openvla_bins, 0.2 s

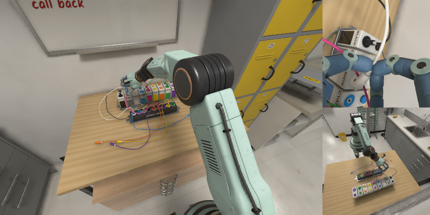R -220 -125 742, -69 24 68, -11 -97 22, 2, tips 0 -14 133, 2 2 133, -9 6 132. Base. Camera 647, 0 -72 -70

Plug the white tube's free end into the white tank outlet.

129 106 152 105 133 174 0 128 128 128 128 128 128 128 128 128 128 128 128
